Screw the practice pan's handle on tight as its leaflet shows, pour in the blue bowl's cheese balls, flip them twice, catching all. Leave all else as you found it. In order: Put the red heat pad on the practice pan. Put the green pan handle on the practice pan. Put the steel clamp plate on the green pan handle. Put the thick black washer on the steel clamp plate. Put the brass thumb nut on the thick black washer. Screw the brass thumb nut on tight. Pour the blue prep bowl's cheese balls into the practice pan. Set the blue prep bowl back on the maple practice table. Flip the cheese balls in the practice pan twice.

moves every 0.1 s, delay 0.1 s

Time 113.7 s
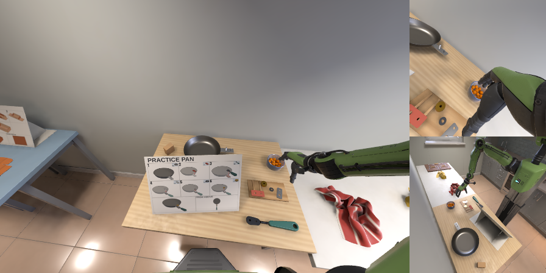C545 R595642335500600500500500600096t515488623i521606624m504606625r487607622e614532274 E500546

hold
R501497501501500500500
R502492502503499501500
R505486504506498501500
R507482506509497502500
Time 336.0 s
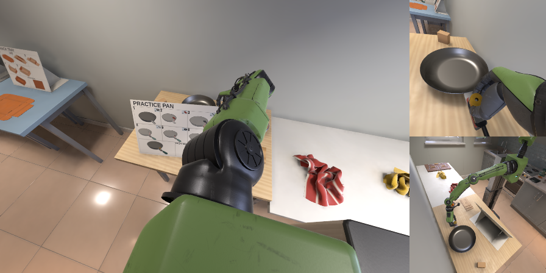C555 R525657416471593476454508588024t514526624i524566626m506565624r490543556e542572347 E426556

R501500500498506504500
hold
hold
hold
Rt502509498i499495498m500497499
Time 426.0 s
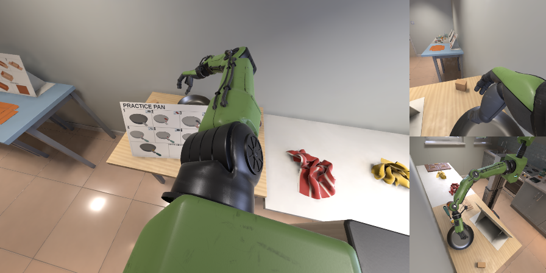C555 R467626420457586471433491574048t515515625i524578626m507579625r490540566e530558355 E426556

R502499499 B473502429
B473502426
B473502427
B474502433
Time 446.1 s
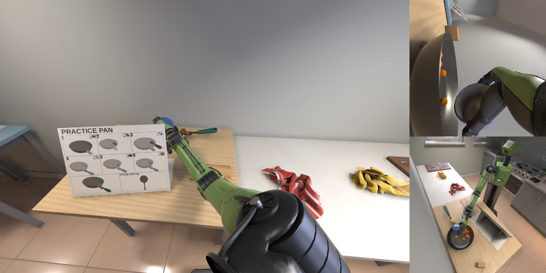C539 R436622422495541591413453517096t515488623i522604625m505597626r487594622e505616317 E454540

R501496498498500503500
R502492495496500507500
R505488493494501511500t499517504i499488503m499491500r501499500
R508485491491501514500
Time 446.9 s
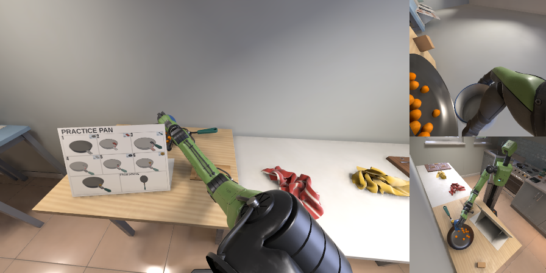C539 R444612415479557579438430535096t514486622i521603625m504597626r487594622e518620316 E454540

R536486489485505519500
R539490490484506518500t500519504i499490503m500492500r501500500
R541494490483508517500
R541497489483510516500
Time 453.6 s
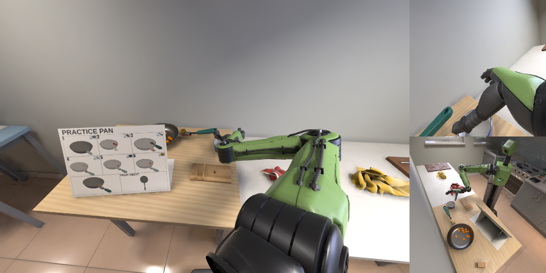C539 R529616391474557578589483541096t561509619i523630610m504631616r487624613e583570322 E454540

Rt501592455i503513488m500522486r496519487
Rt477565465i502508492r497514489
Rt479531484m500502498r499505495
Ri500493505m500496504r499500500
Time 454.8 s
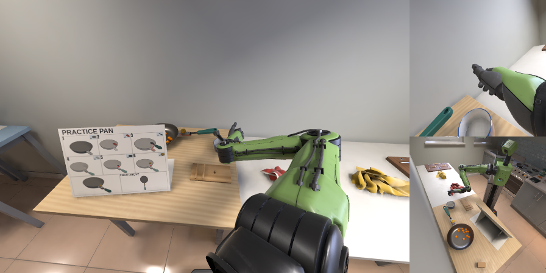C539 R529616391474557578589483542000t564596580i523580605m505584611r487579606e583570322 E454540

Rt501497501
Rt502497500
Rt516487501
Rt518485502
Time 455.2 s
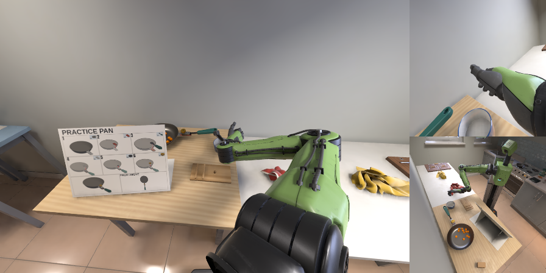C539 R529616391474557578589483542000t574588582i523580605m505584611r487578606e583570322 E454540

Rt518485501
Rt516483500
Rt514483499
Rt512485498
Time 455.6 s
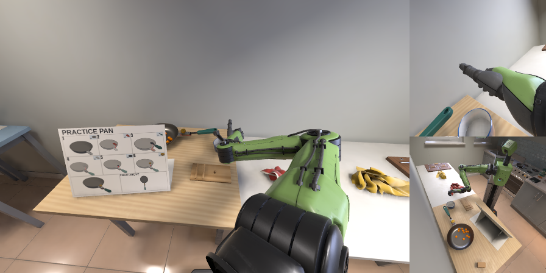C539 R529616391474557578589483542000t592570582i523580605m505584611r487578606e583570322 E454540

Rt510485498
Rt510485497
Rt509485497
Rt507486496
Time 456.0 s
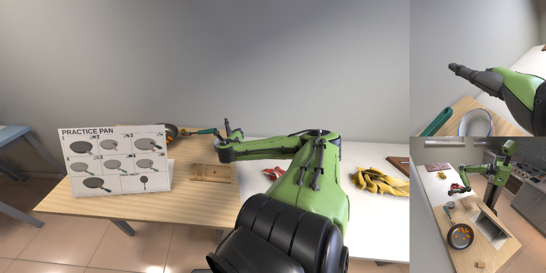C539 R529616391474557578589483541015t604552579i523580605m505584611r487578606e583570322 E454540

Rt510474492
R498500502499499498500t510470490
R496501505498497497500t508468488
R494501508497495495500t504477491
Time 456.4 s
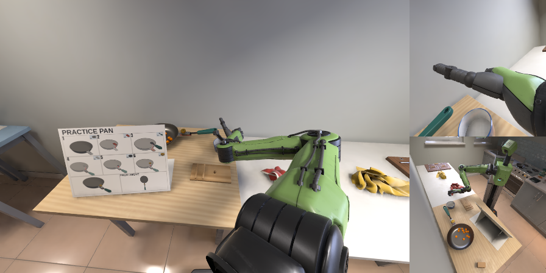C539 R528616392474558577588482543046t615521569i523580605m505584611r487578606e583572321 E454540

R492500510497494493500
R489499514495491490500
R486500518494489487500
R485500520494487485500
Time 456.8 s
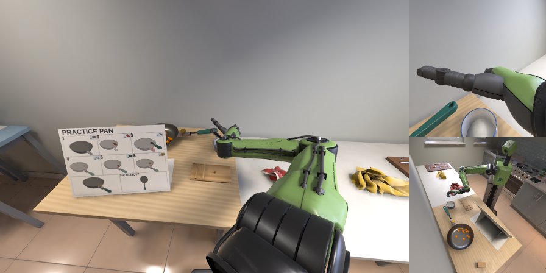C539 R524617398474567569579474555059t617508564i524580605m505584611r487578606e582579320 E454540

R485500520495487485500
R485500520496486485500
R484500519497486485500
R485500519497486485500
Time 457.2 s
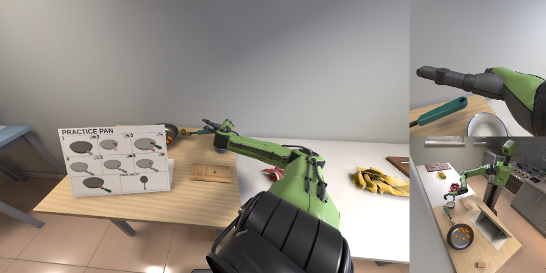C539 R517618406478579558557462573059t617507564i524580605m505584611r487578606e576590319 E454540

R485500519498487485500
R484501519498487484500
R484502519498486483500
R484503519499486483500
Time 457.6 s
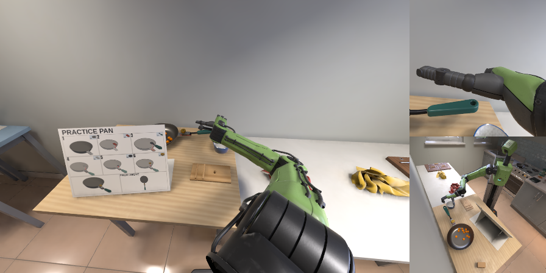C539 R510619414486585551532455583059t616507564i524580605m505584611r487578606e567600320 E454540

R484503519499487483500
R484505518499487482500
R485508516498487481500
R487512514497488481500
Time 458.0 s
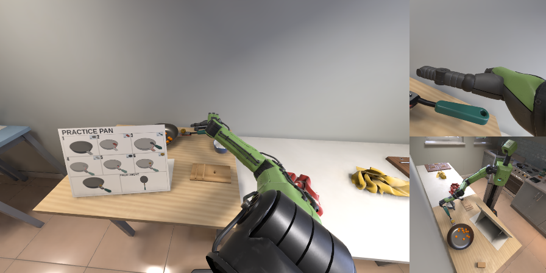C539 R504622421500588547503453588059t616507564i524580605m505584611r487578606e555606323 E454540

R488514512497489482500
R491515509497491485500
R495515505497493488500
R498513502498496493500
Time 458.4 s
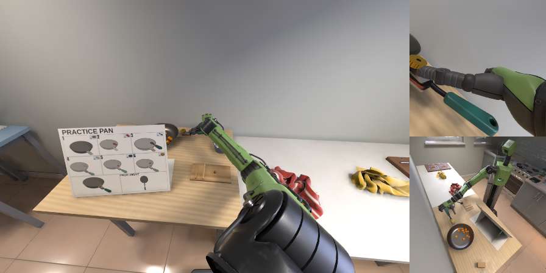C539 R501628425512589543484459590059t616507564i524580605m505584611r487578606e545609324 E454540

R500511500
R500507499
R500503499
hold
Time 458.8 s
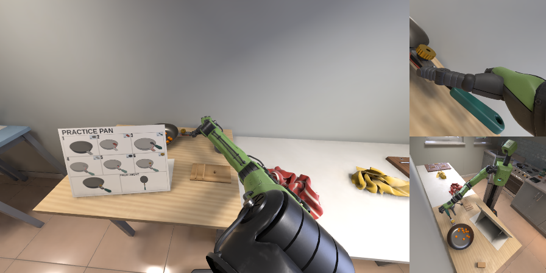C539 R502631424512589543483459590059t616507564i524580605m505584611r487578606e544610323 E454540

R500500500500500500500
R500501500
R499505500
R499509500
R499515500499499501500
R499520501499499501500
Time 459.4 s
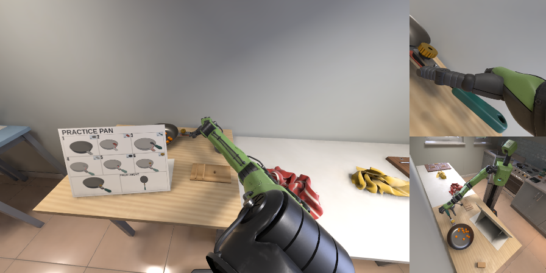C539 R501633425512590542482460590059t616507564i524580605m505584611r487578606e544611323 E454540

R499522501499499501500
R500521500499499501500
R500517500499499500500
R500513500499499500500
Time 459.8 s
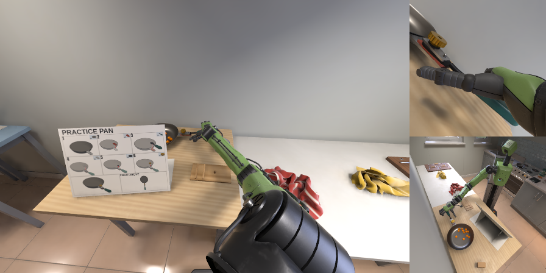C539 R501643425510591540481462590059t616507564i524580605m505584611r487578606e543613321 E454540

R499509500
R499507499
hold
hold
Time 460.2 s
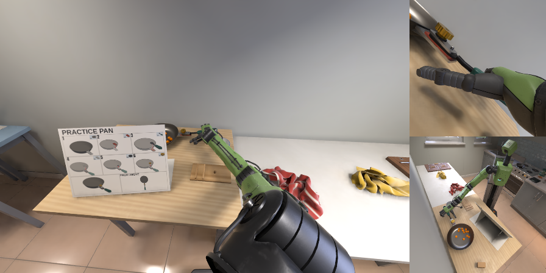C539 R501646425509591540480462591059t616507564i524580605m505584611r487578606e542613321 E454540

R500500500
hold
Rt495507509i499492504m499492505r500492504
Rt491518513i500492504r499492504
Rt487530516i500489500m499490502r500486496
Rt483538513i500486494m501485493r501486493
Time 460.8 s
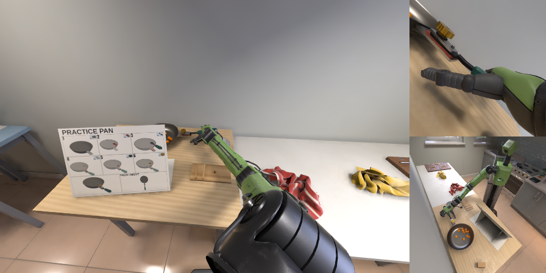C539 R501646425509591540480462591041t611519574i523574609m504577616r486571610e542613321 E454540

Rt477539508i499486493m501485493r501486493
Rt474536503i499488492m501486492r501488492
Rt478526500i499489491m500487491r501489491
Ri499490491m500488490r502490490
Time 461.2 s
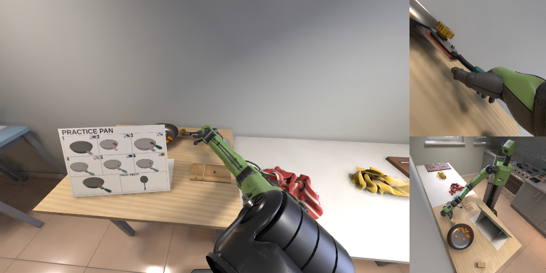C539 R501646425509591540480462591000t585565584i522557600m505560607r487554599e542613321 E454540

Rt490510499i499491490m500489489r502491490
Rt489510497i499492490m501491489r502492489
Rt486512496i499493490m500492488r501493489
Rt485514494i499494489m500493488r501494489
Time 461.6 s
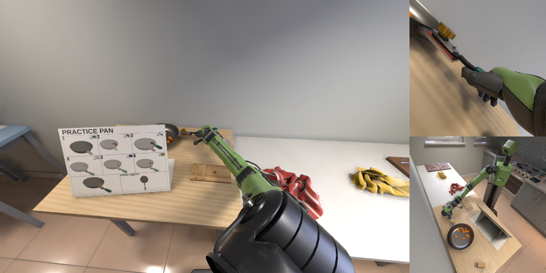C539 R501646425509591540480463591000t577573583i521546587m505546593r490543586e542613321 E454540

Rt484514493i498495489m500494488r500496489
Ri498496489m500495488r500497489
Rt486513490i499494494m501493495r501493495
Rt488517482i500498490m500498488r500499489
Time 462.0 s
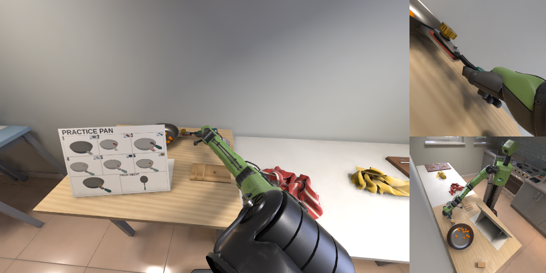C539 R500647424509591540479463590000t574578579i519540574m505537577r490536571e541614321 E454540

Rt489516482i502498490r500499489
R502495502501502502500t488514484i502499490m500501492r500501492
Rt488512488i502500490m500503495r500502495
Rt489509493i501501492m500503496r500503495
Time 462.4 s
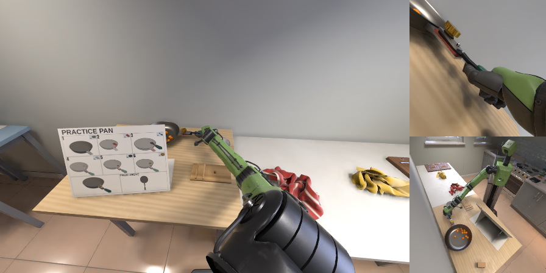C540 R503647425513591540477464590000t576580572i521539565m505537568r490535562e543613321 E454540

Rt489506499i500503495
Rt489505501i499505498r500503495
hold
Rt506502496i499502502r500502499
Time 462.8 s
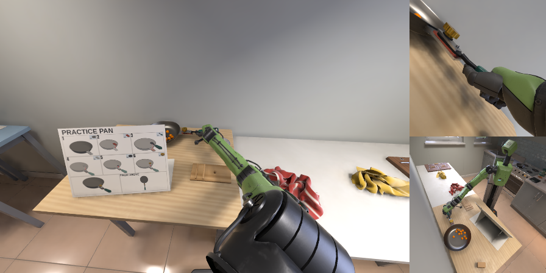C539 R502646425511591540479462590000t573578576i521541562m505540564r490536559e542613321 E454540

Ri500503503r499503498
Rt505504495i500503504r499505498
Rt499506495
Rt494507496i500501500m500501499r500504497
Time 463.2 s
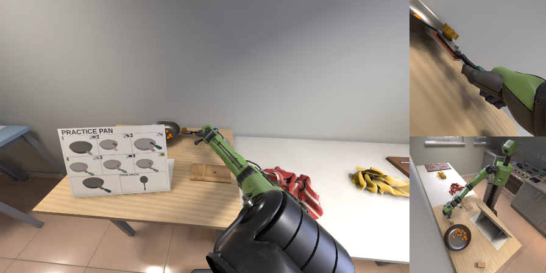C540 R502646425510591540479462590000t580577577i521544566m505540564r490538561e543613321 E454540

Rt491507496i500498497r500503495
R496499498i500497494m501501499r500503494
R496495498
R496490498t503505491i500499499r500500499e498492499
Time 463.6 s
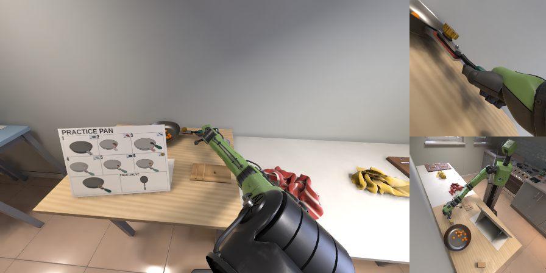C540 R502645425511591541479462590000t578577577i521542563m506541564r490537559e543613321 E454540

R496485497t503506492m499499500r500501499e498485499
R495478497t501508493i500500501m498499501r500502499e498480499
R494475496t496511493i500501501r500503498e498480499
R492471497t490513494r500504497e498478500
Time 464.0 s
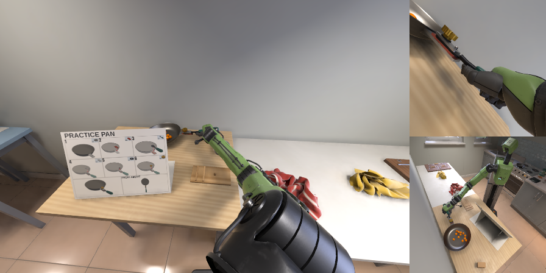C540 R503644425513591540478463590000t583574579i521542564m505540564r490537559e543611321 E454540

R491472497t484516493i500501499m501500500e498478499
R490473497t480517492i500500498r499503497e498479499
R489477496e498480497
R489477496501501511500t501507488r500499500e498480497
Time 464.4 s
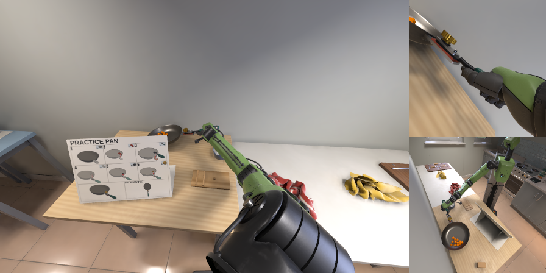C540 R504643425516590540477464590000t576575583i521543565m505540564r490538559e543612321 E454540

R490478496501501513500t502508487i500499498e499480497
R490477496t500509485i500499497r501498500e499480497
R491478495500500512500t499510484i500499496e498480498
R491478495500500512500t498511484i500500495r501500499e497480498
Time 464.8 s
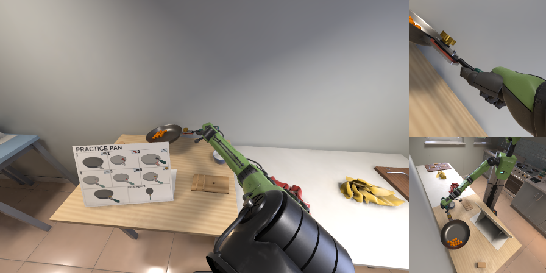C540 R503643425513591540479463590000t579573581i521541564m505540564r490537559e543611321 E454540

R491477496500500512500t495513485r501502498e497480498
R491477496500499512500t491515485i500502497r500503498e497480498
R492478495e496480498
R493478495t499509492i500501502r498501500e496480499
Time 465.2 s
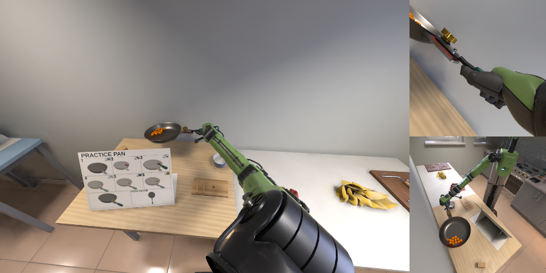C540 R503643425511591541481462590000t578575577i521542562m505540564r491537559e544612321 E454540

R493477496t493511494i500501503e496480499
R492478496t486513495i500502504r498501500e495479499
R492478495t484514494r499501499e495480499
R492477495t484515493i500501500r500502498e496479499
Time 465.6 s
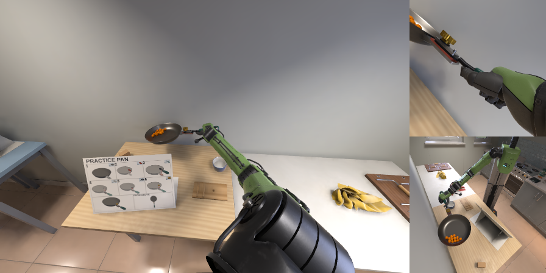C540 R503643425511591541480462590000t576573583i521543567m505540564r489538559e544612321 E454540

R493476496t485516491i499499496r501501497e496479499
R494478496e496479499
R495482496t505508488i500499497r501500500e496481499
R495488496t502510485i501499496r501500500e495489499
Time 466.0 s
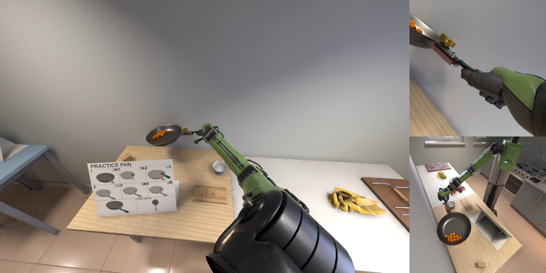C540 R502644425511591541479462590000t575573584i520542565m505540564r490538559e543611321 E454540

R495493496t498513483i502499495r502500500
R494498496500501511500t496515481i502500493e497499500
Rt493516481r501501499e497511500
Rt490517482i500501495r499501498e497515501
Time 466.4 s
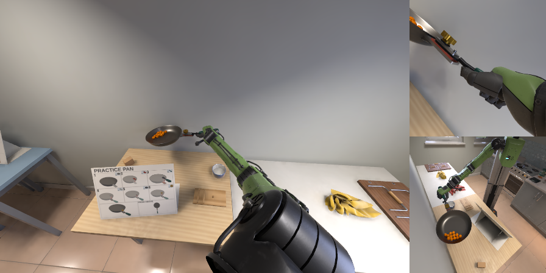C540 R503647425509591540481462591000t580574577i522541562m505540564r492537559e543613320 E454540

Rt486517485i498502497r498502497e497511501
Re497511500
R493499495500499510500t500506495i499501502r499500500
Rt496506499i499501504e495502499
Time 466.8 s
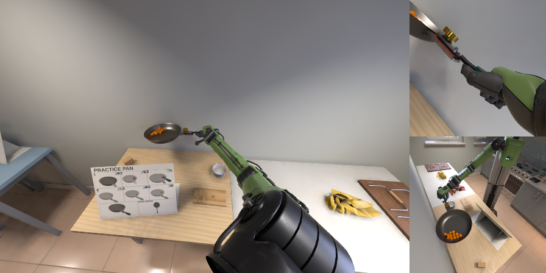C540 R503647425509591540481462590000t580576576i521542562m505540564r490538559e543612320 E454540

R494500495500500509500t490507502i500501505r500501500e495506500
R493502495499500509500t483511500r500501499
R493498496t480513498i501501500r501502498
Rt481517493i501500495m500501499r501502497
